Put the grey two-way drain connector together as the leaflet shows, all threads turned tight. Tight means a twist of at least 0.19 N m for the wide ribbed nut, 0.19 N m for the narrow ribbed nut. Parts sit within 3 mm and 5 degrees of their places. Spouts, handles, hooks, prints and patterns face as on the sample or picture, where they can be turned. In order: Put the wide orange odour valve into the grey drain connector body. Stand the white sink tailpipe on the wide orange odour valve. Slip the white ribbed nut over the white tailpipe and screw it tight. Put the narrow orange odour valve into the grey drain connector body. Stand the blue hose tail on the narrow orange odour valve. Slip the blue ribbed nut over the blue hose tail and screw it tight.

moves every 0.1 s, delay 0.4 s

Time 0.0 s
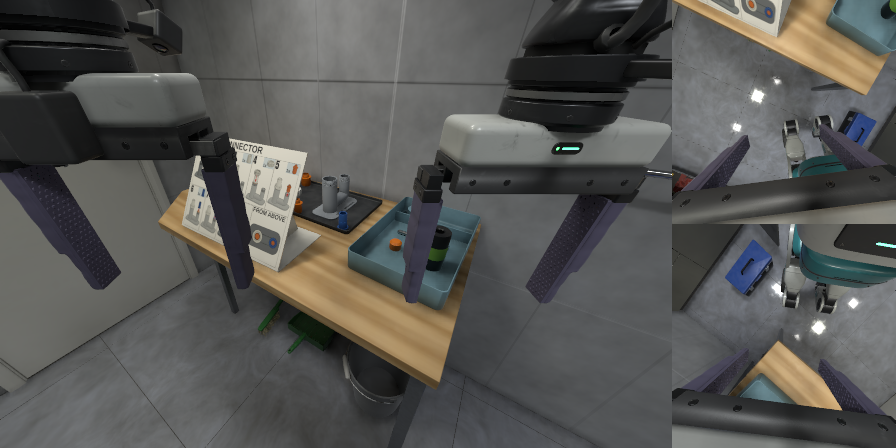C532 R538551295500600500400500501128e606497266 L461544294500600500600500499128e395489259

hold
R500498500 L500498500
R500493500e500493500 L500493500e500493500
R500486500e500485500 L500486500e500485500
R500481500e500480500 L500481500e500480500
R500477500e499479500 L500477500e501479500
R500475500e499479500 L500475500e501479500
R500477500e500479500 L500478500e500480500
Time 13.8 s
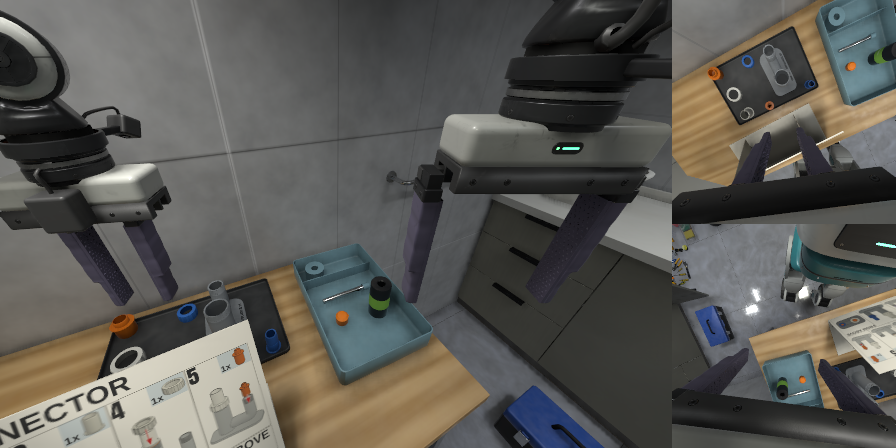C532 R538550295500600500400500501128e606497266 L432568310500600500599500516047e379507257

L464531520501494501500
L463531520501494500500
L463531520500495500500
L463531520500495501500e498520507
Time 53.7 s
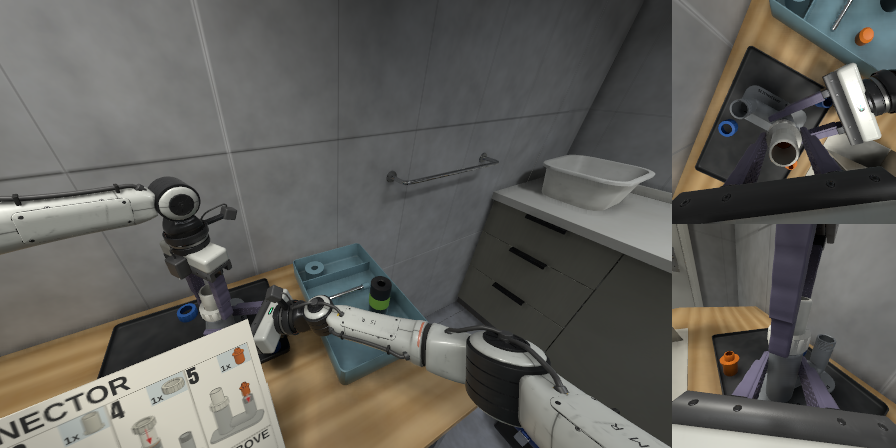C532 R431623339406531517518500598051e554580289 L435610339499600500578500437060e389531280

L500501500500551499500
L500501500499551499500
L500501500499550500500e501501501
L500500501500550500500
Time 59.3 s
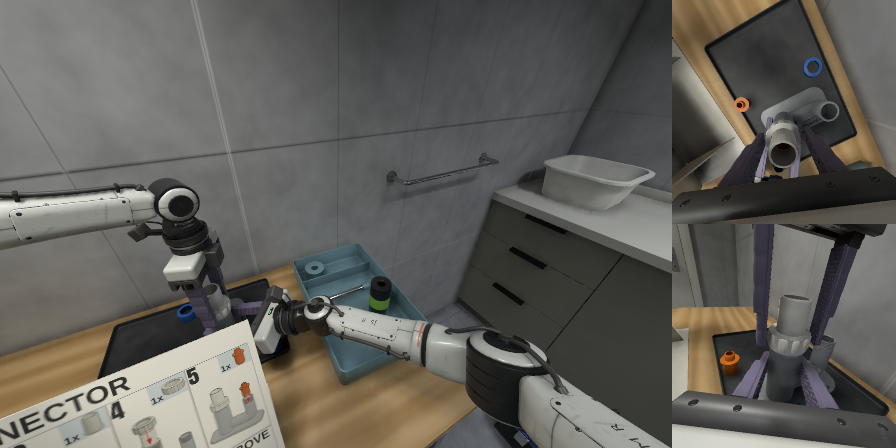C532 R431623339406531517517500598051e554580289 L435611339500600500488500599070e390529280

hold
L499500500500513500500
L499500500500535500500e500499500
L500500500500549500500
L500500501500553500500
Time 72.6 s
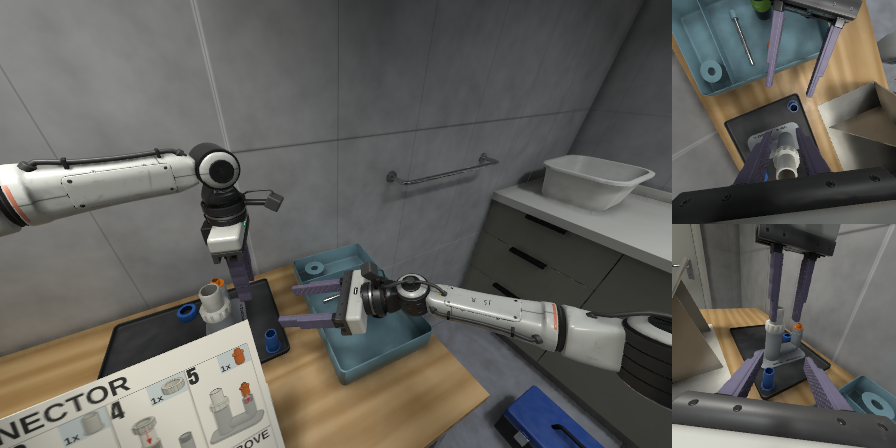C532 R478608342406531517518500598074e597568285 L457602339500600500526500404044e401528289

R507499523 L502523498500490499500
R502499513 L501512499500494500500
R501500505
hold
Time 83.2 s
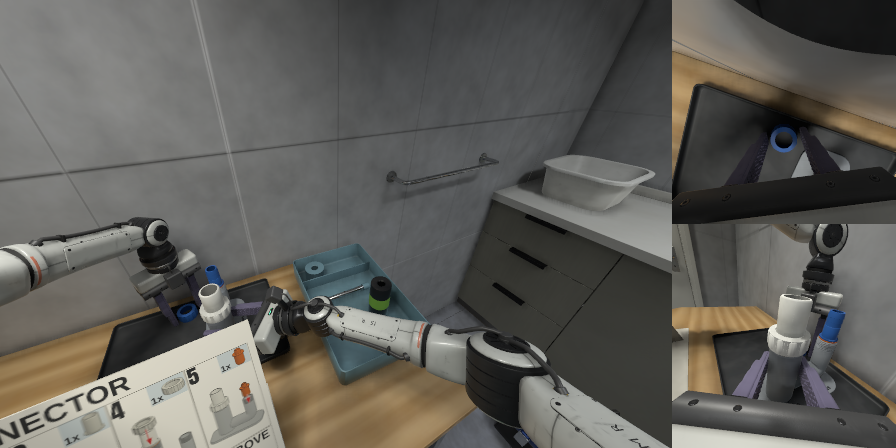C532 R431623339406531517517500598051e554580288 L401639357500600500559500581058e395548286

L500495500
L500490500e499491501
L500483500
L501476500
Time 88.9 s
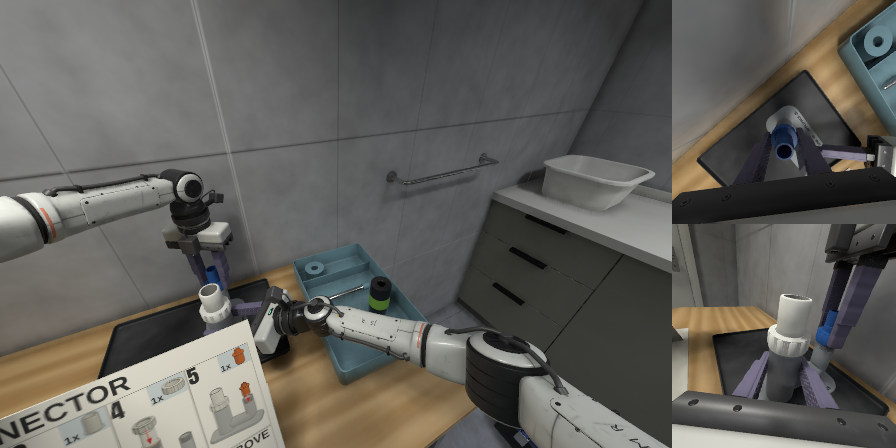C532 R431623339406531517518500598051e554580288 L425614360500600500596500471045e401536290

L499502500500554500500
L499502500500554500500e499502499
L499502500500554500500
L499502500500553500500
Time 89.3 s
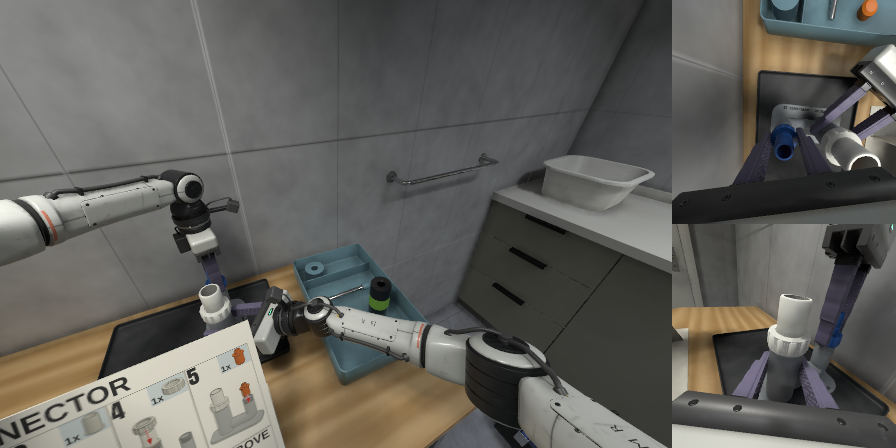C532 R431624339406531517518500598051e553580288 L425614360500600500545500411045e401537290

L499502500500553500500e500502501
L499502500500554500500
L499502500500554500500
L499502500500554500500e500499500
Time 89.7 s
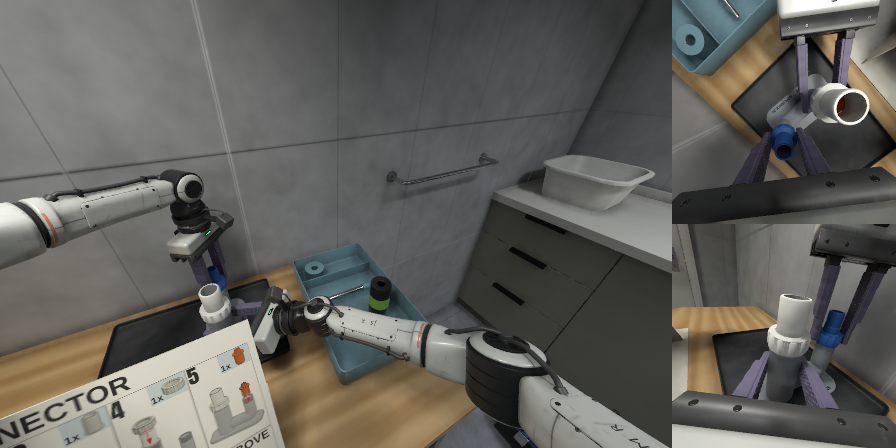C532 R431623339406531517518500598051e554580288 L425614360500600500466500406045e401538290

L499502501500550500500
L500502501500531500500
hold
L500502501500502500500
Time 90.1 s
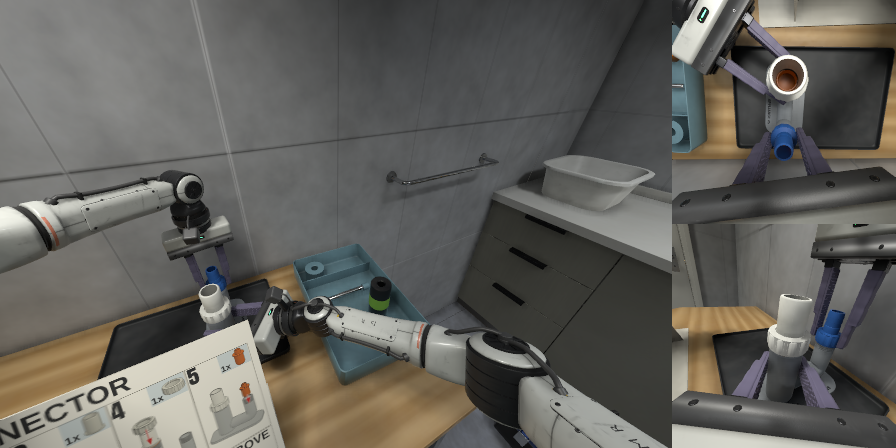C532 R431624339406531517518500598051e553580288 L425615360500600500408500461045e401538289

hold
hold
L500500500
hold
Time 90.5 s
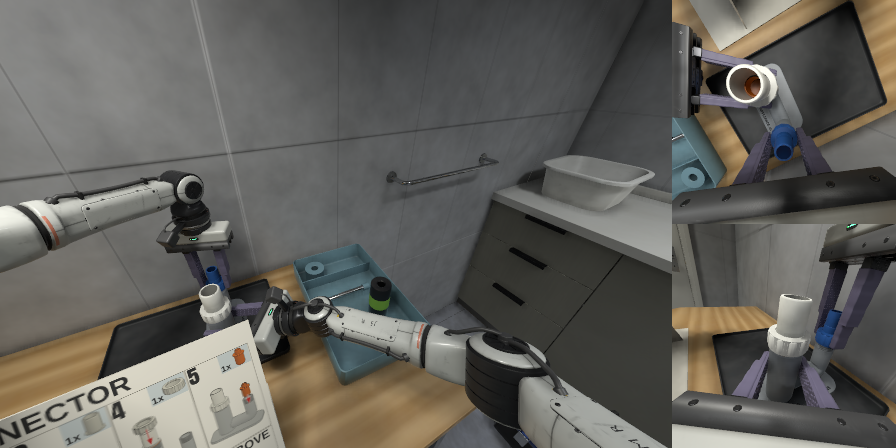C532 R431624339406531517518500598051e553580288 L425615360500600500401500487045e401539290

hold
hold
L500500500500500500510
hold
hold
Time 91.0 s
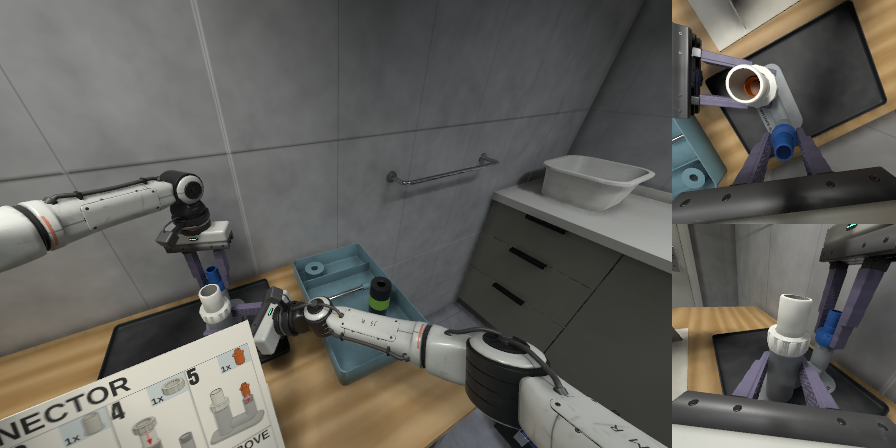C532 R431624339406531517518500598051e554580288 L425615360500600500401500488045e401539289

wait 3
L500500500500498500500
L500501501500481500500
L500502501500460500500
L500501500500450500500e501498501
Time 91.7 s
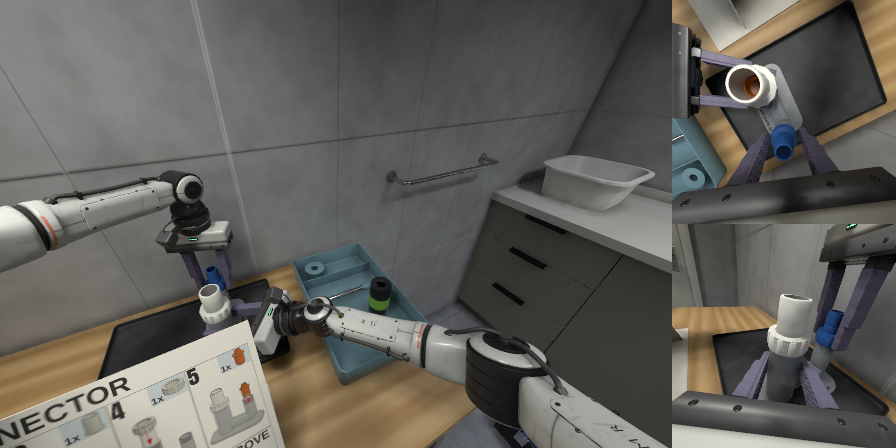C532 R431624339406531517518500598051e554580288 L425615360500600500401500488055e401539289

L499500499500447500500
L500500500500446500500
L500501500500446500500e501499501
L501500500500447500500
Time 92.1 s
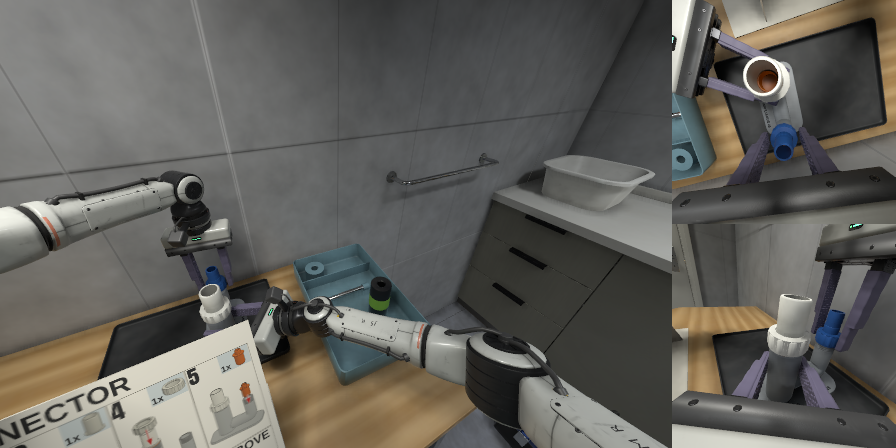C532 R431624339406531517518500598051e554580288 L425615360500600500414500449055e401539289

L500499500500447500500
L499500500500447500500e501497501
L499501500500447500500
L501500500500446500500
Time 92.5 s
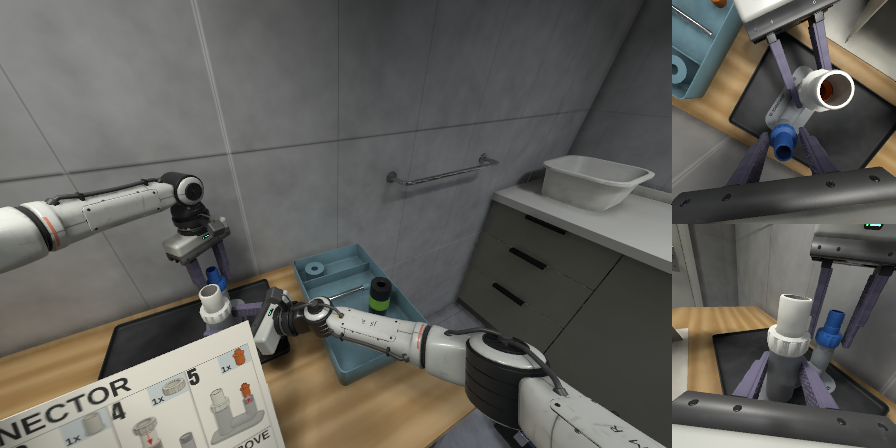C532 R431624339406531517518500598051e554580288 L425615360500600500478500402055e401538289

L500500499499446500500e502498501
L500500500499447500500
L500499501500447500500
L500500500500446500500e500496499
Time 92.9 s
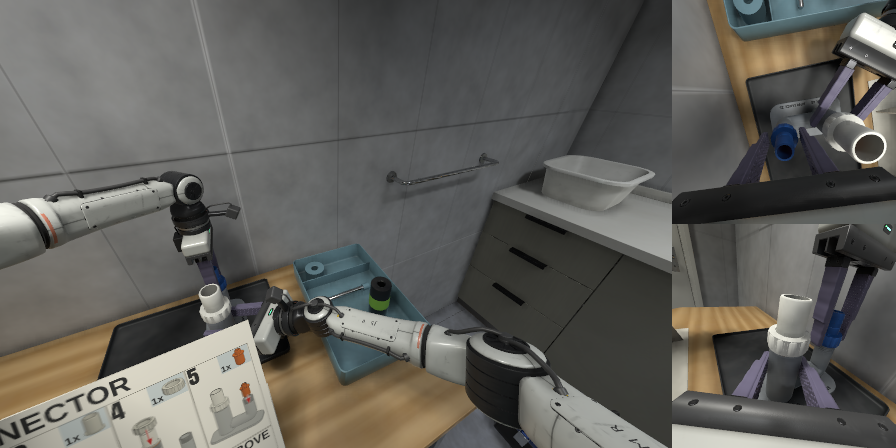C532 R431624339406531517518500598051e554580288 L425615360500600500556500417055e401537289

L500500499500446500500
L500500500500447500500
L499501500500447500500
L499500500500446500500e501496501
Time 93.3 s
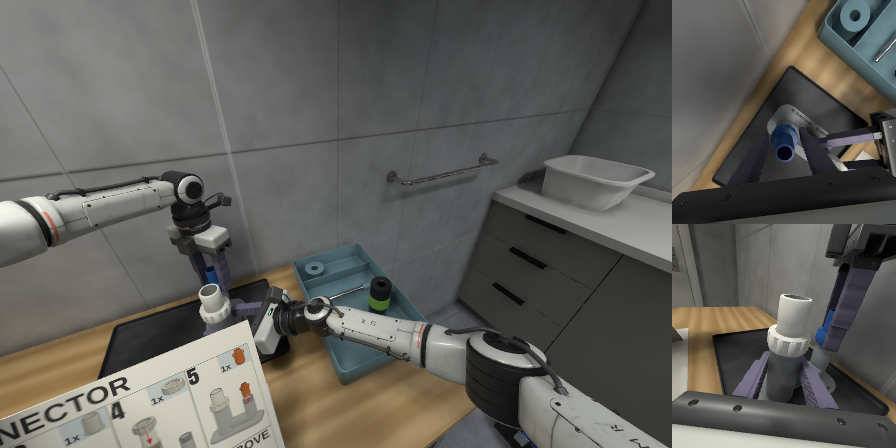C532 R431623339406531517518500598051e554580288 L425615360500600500599500485055e401536290

L500500500500446500500
L501500500500447500500
L500500500500447500500e501496500
L500500500500447500500
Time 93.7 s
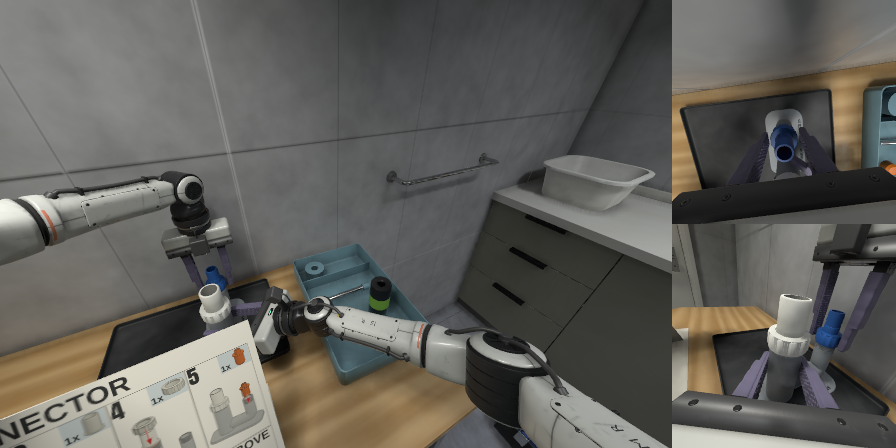C532 R431624339406531517518500598051e554580288 L425615360500600500578500562055e401535290

L501499500500448500500
L500500500500465500500
L500500500500487500500
hold
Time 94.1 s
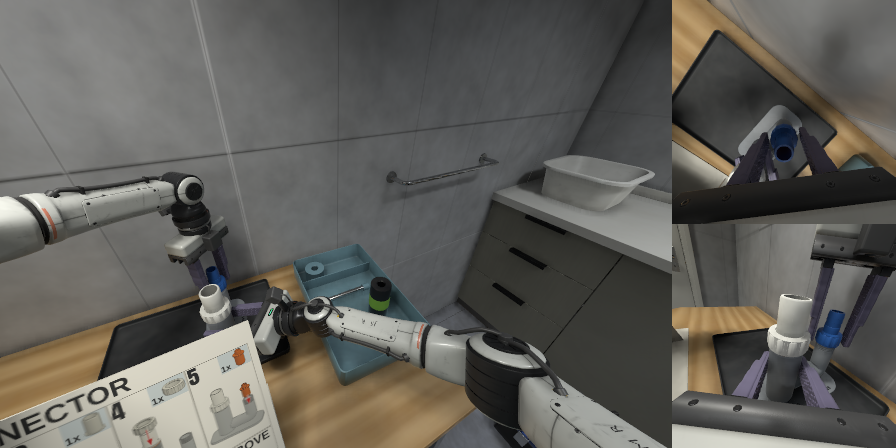C532 R431624339406531517518500598051e554580288 L425615360500600500507500600055e402534290

L500500500500500500500
hold
L500500500500500500481
hold
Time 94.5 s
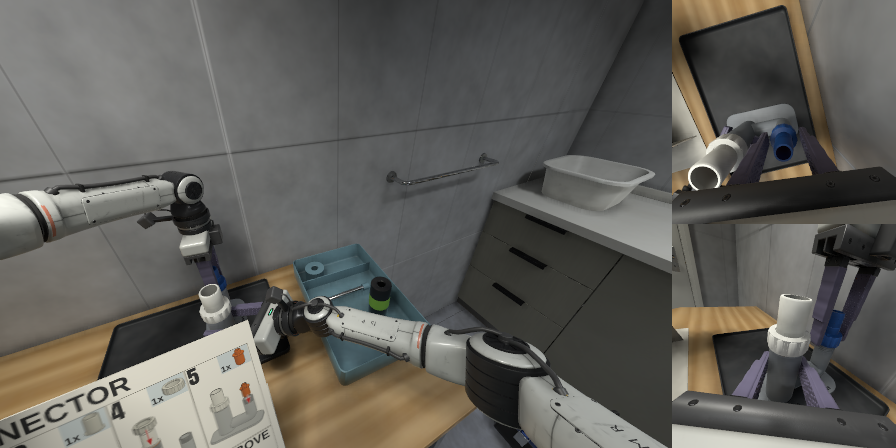C532 R431624339406531517518500598051e554580288 L425615360500600500466500594055e402534290

hold
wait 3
L500500500500502500500
L500500500500519500500
L500500500500540500500e500498499
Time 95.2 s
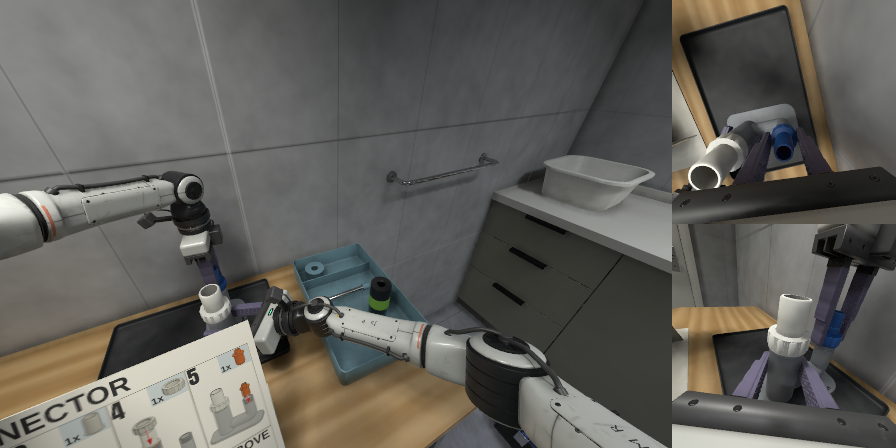C532 R431624339406531517518500598051e554580288 L425615360500600500466500594045e402534290

L500501500500550500500
L500501500500553500500
L500501500500554500500
L500501500500554500500e499501499
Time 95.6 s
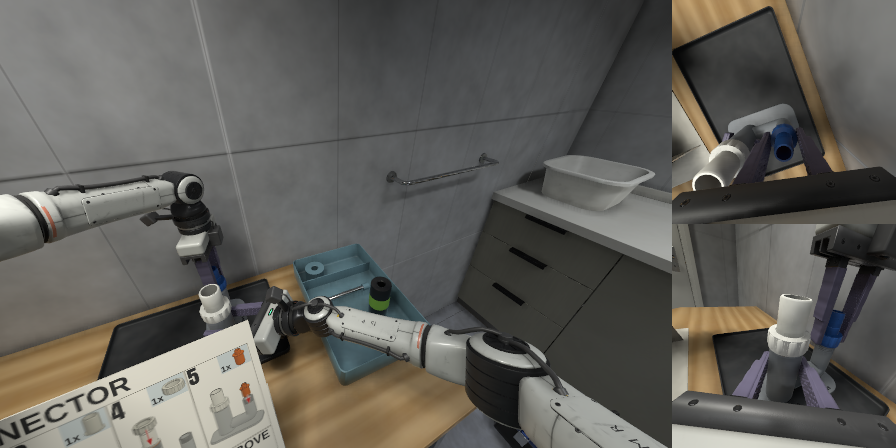C532 R431624339406531517518500598051e554580288 L425615360500600500496500600045e402534290

L500501500500553500500
L500501500500553500500
L500501500500554500500
L500501500500554500500e500500500
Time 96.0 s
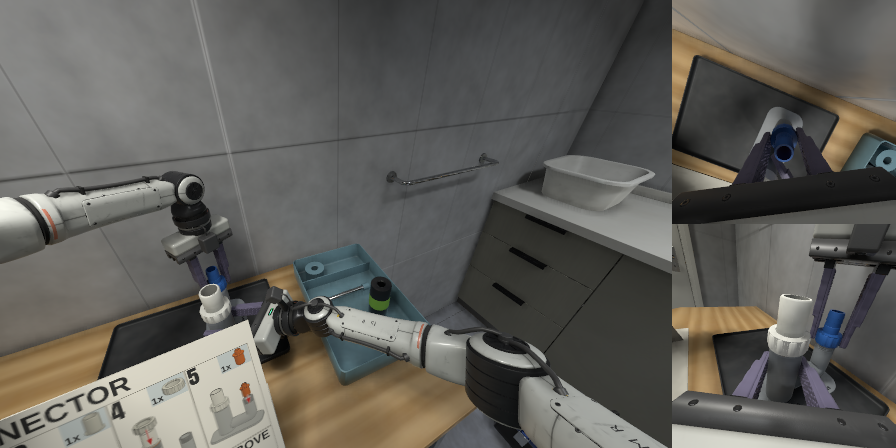C532 R431624339406531517518500598051e554580288 L425615360500600500570500571045e402535290

L500501500500554500500
L500501500500554500500
L500501500500553500500
L500501500500553500500e500500500
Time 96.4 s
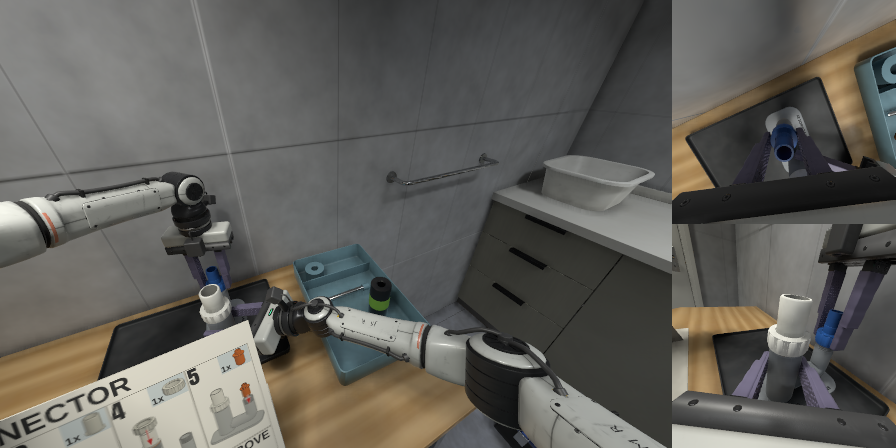C532 R431624339406531517518500598051e554580288 L425615360500600500600500497045e401536290

L500501500499554500500
L500501500500554500500
L500501500500554500500
L500501500499553500500e502501501
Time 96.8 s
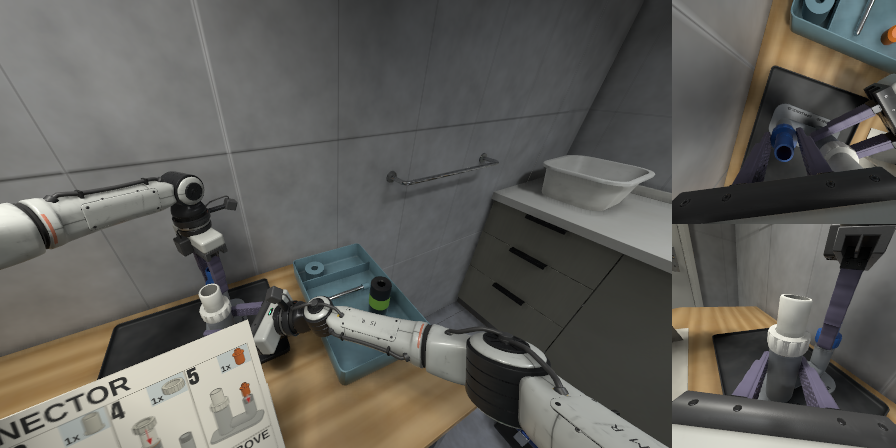C532 R431623339406531517518500598051e554580288 L425615360500600500566500425045e401537289

L500501500500553500500
L500501500500554500500
L500501500499554500500e502501501
L500501500500554500500
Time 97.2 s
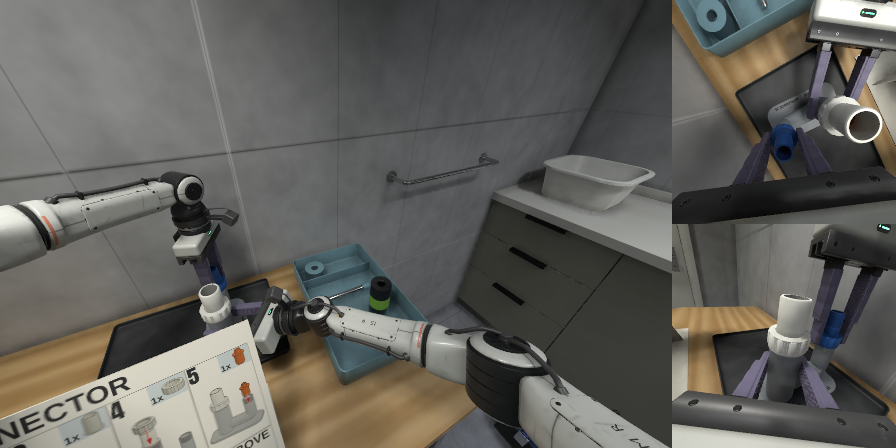C532 R431623339406531517518500598051e554580288 L425615360500600500490500401045e401538290

L500501500500554500500
L500501500500552500500e501501501
L500500500500535500500
L500500500500514500500
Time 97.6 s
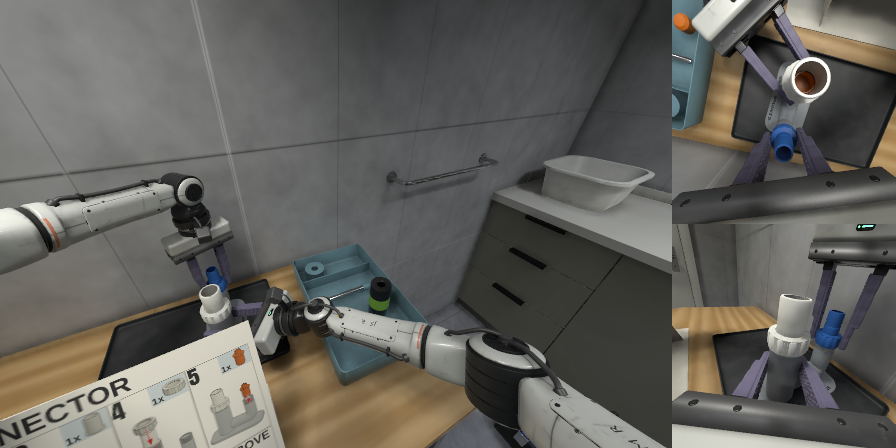C532 R431624339406531517518500598051e553581288 L425616360500600500420500440045e400539289

hold
hold
L500500500500500500510
hold
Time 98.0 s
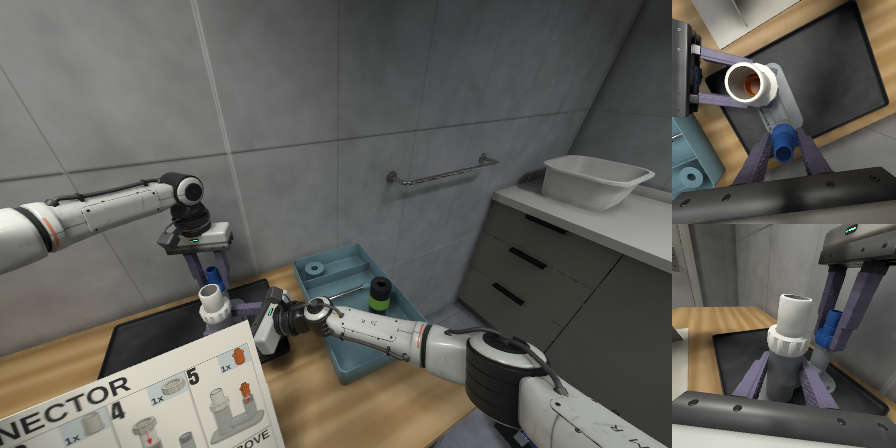C532 R431624339406531517518500598051e554580288 L425616360500600500401500488045e400539289

hold
hold
L500500500500491500500
L500500500500470500500
L500500500500453500500
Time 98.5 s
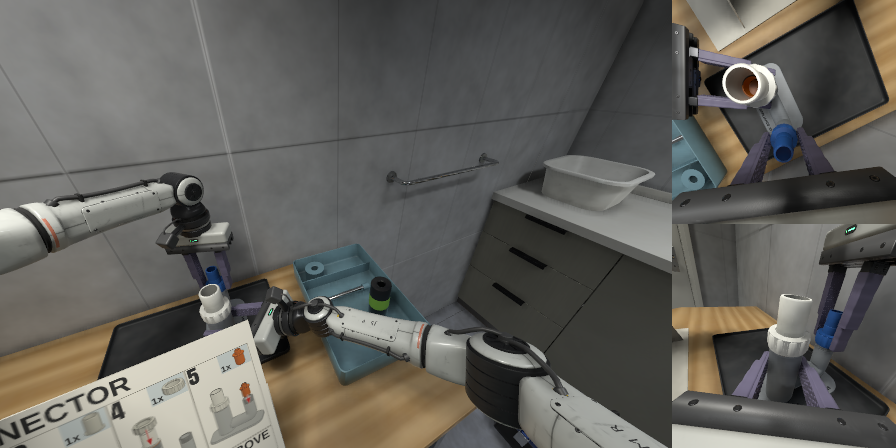C532 R431624339406531517518500598051e554580288 L425616360500600500401500488055e400539289

L500500500500447500500e501497501
L500500500500447500500
L500500500500447500500
L499500500499447500500e503497502
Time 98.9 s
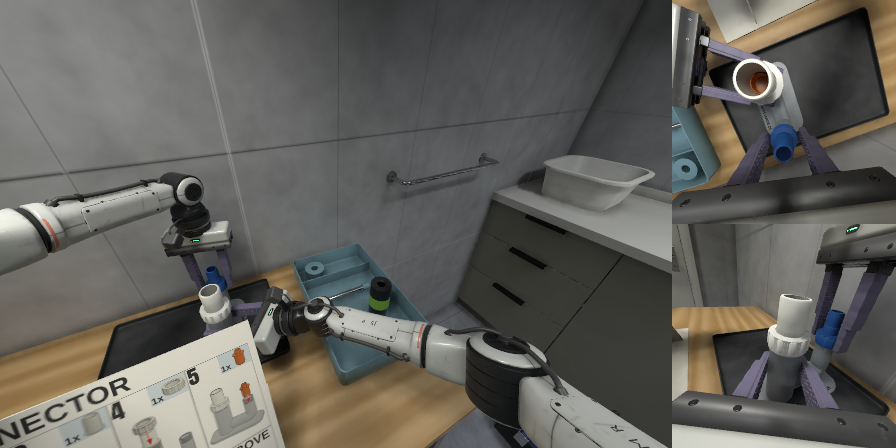C532 R431624339406531517518500598051e554580288 L425616360500600500409500459055e400540289

L500500500499446500500
L500500501500446501500
L500501500500447500500
L500500500500447500500e501495500
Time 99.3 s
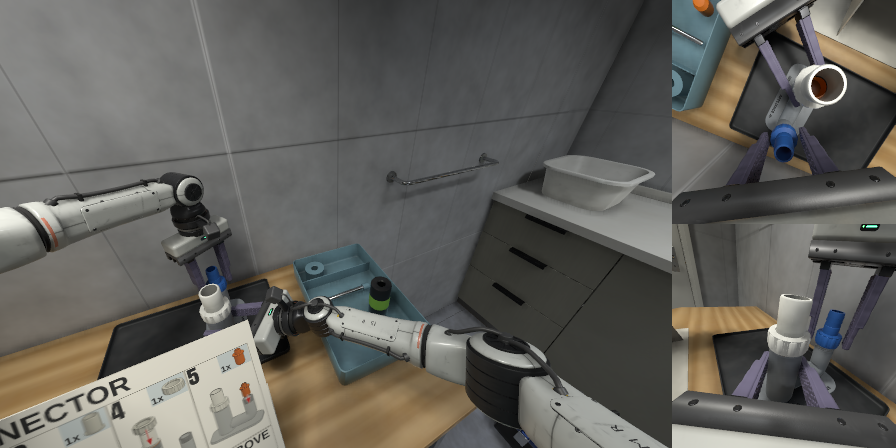C532 R431624339406531517518500598051e554580288 L425616360500600500468500405055e401538289

L499499500500446500500
L500499500500446500500
L500501499500447500500
L500501500500447500500e501498501
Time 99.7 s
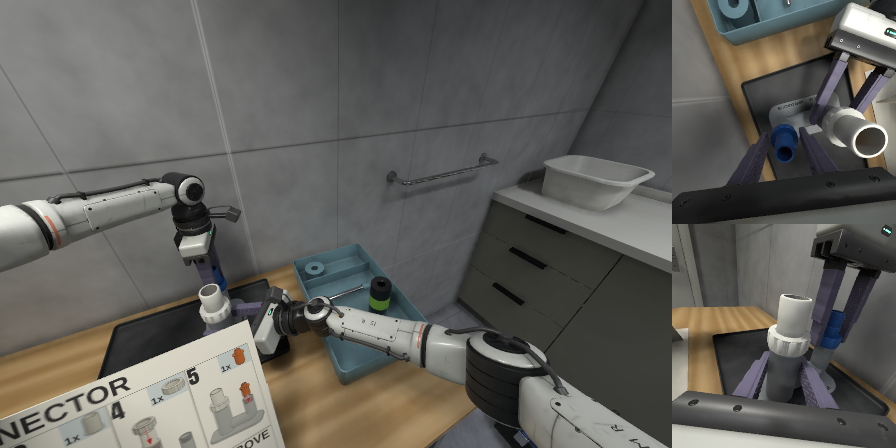C532 R431623339406531517518500598051e554580288 L425616360500600500547500412055e401537290

L500500500500447500500
L500499500500447500500
L500500500500446500500e501496500
L500500500500446500500
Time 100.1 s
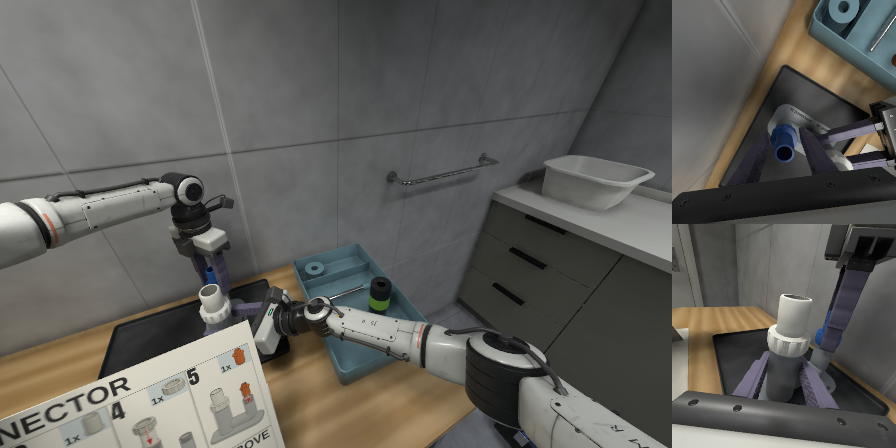C532 R431624339406531517517500598051e554580288 L425616360500600500597500474055e401537290

L500499500500447500500
L500500500500447500500
L500501500500446500500e501497500
L500500500500446500500
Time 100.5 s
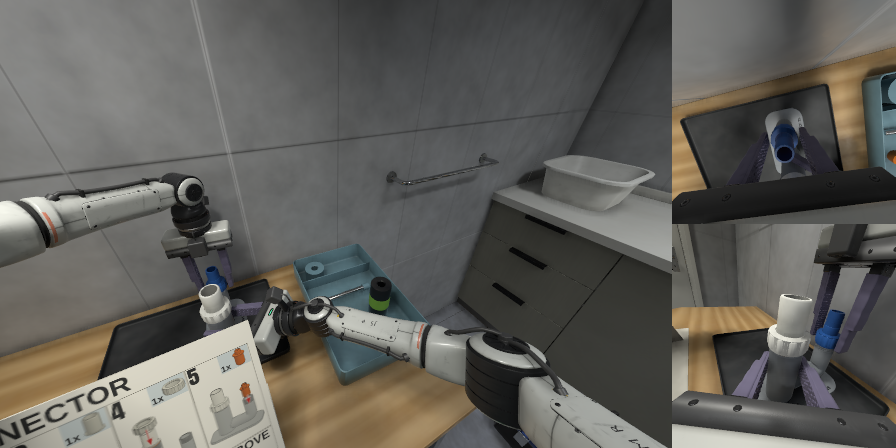C532 R431624339406531517517500598051e554580288 L425616360500600500584500554055e402536290

L500499500500447500500
L500500500500455500500e501497500
L500500500500476500500
hold
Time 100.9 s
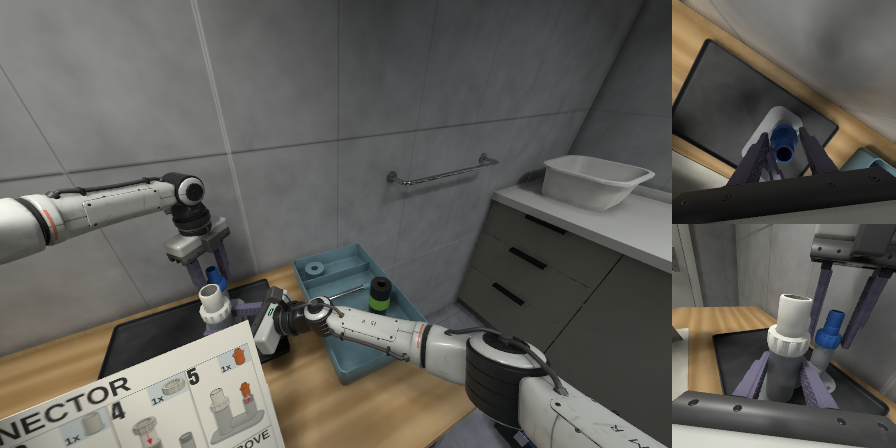C532 R431624339406531517517500598051e554580288 L425616360500600500518500598055e402535290

hold
L500501500500500500481
hold
hold
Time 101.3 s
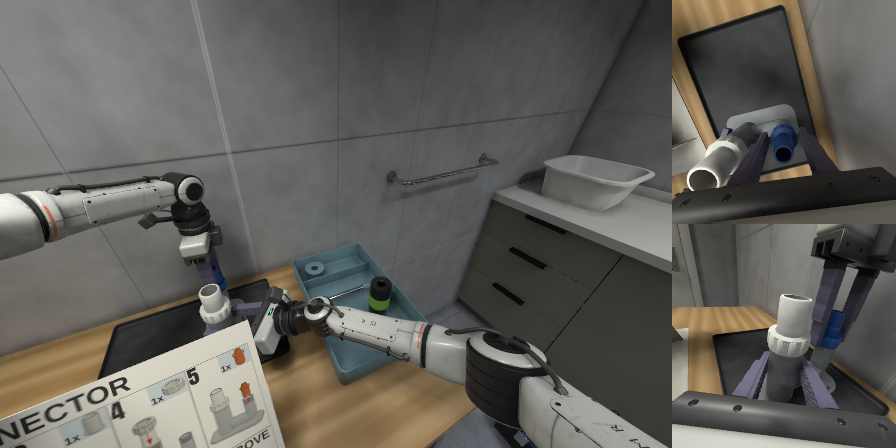C532 R431623339406531517517500598051e554580288 L425615360500600500467500594055e402534290

hold
hold
hold
L500500500500502500500
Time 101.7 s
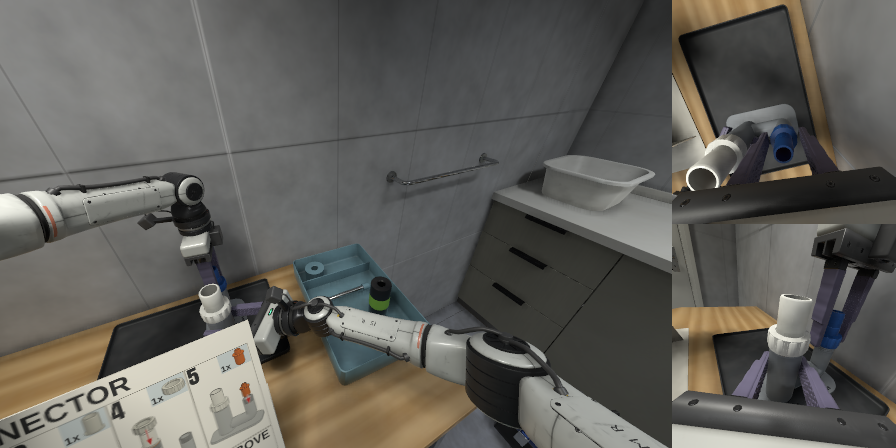C532 R431623339406531517518500598051e554580288 L425616360500600500467500594046e402534290

L500500500500519500500
L500500500500540500500
L500500500500551500500e499501499
L500500500500553500500
L500500500500553500500
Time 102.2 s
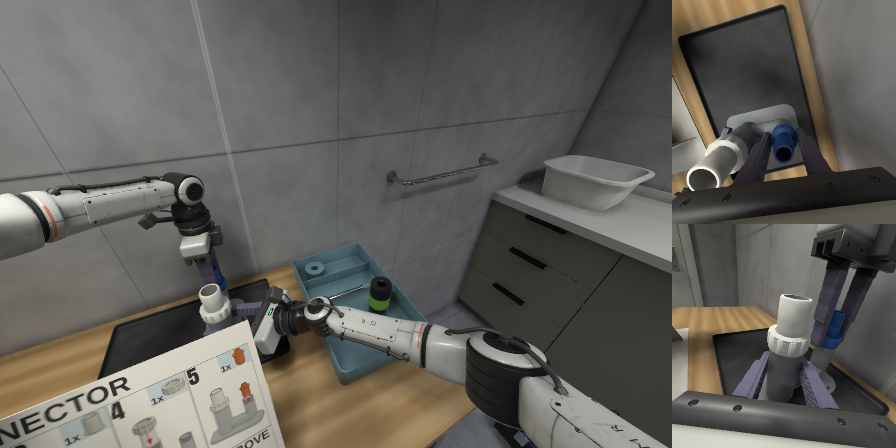C532 R431623339406531517517500598051e554580288 L425616360500600500478500598045e402534290

L500500500500553499500e500501501
L500500500500554499500
L500500500500554500500
L500500500500553500500
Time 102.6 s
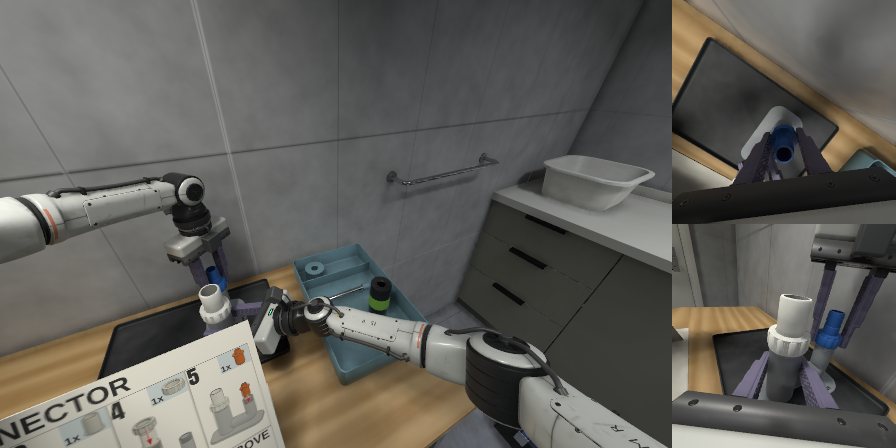C532 R431624339406531517518500598051e554580288 L425616360500600500555500584045e402536290

L500500500500553500500e499501499
L500500500500554500500
L500500500500554500500
L500500500500553500500e499500499
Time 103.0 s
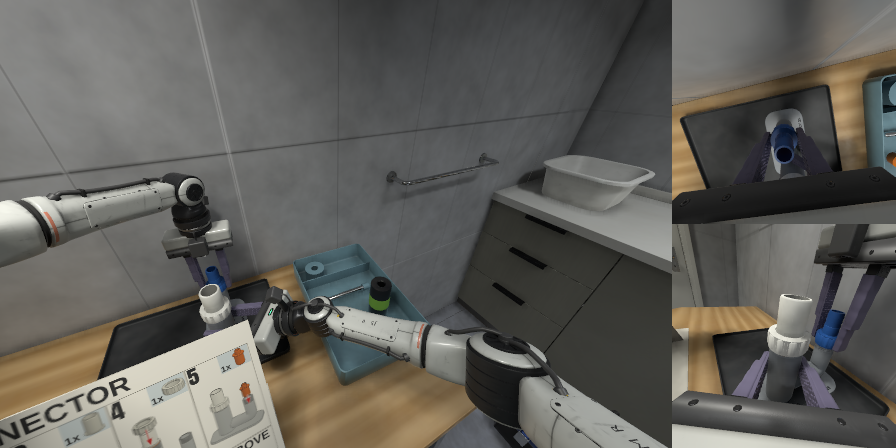C532 R431624339406531517518500598051e554580288 L425616360500600500599500517045e401537290

L500500500500553500500
L500500500500554500500
L500500500500554500500e499501499
L500500500500554500500
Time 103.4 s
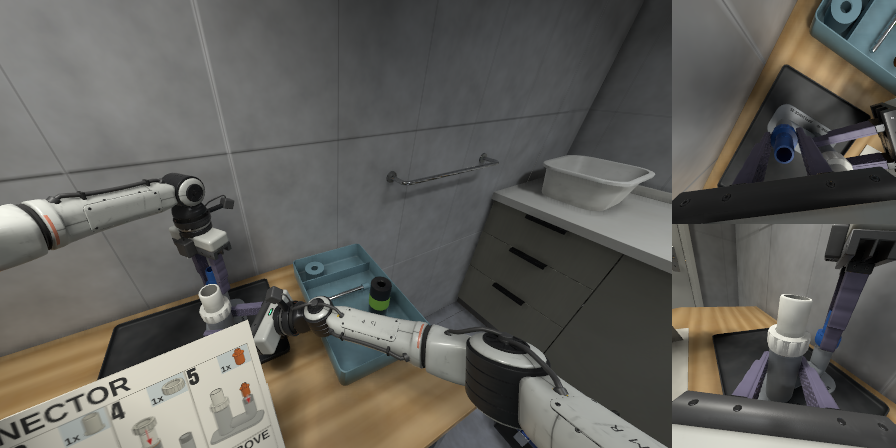C532 R431624339406531517517500598051e554580288 L425616360500600500580500440045e401538290

L500500500499553500500
L500500500499553500500e502501501
R500500500 L500500500500554500500
L499500500500554500500
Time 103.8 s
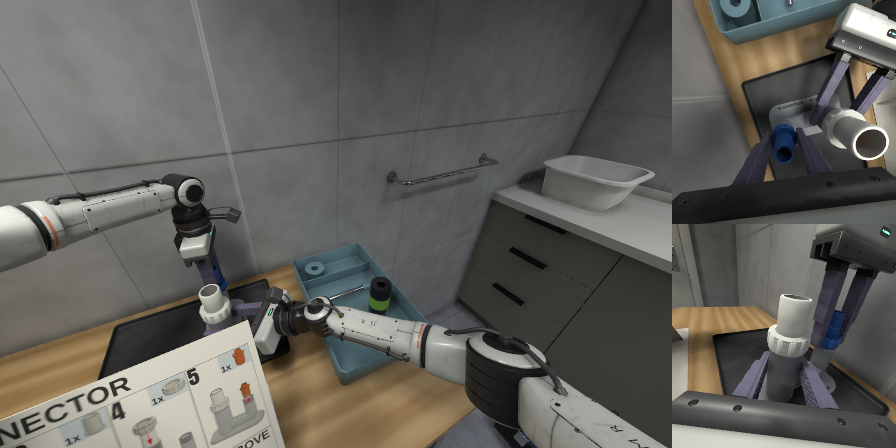C532 R431624339406531517517500598051e554580288 L425616360500600500510500400045e401538289

L499500500499553500500e502501501
L500500500500553500500
L500500500500552500500
L500500500500535500500
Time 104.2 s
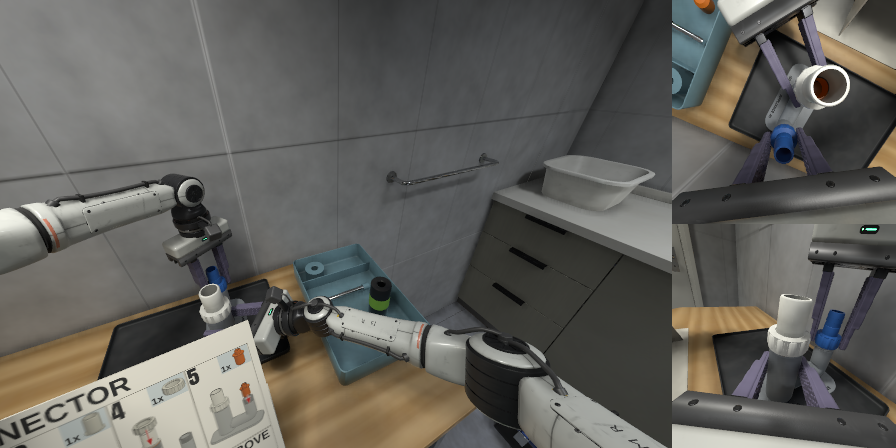C532 R431624339406531517518500598051e553580288 L425616360500600500434500425045e400540289

L500500500500514500500
hold
hold
L500500500500500500510
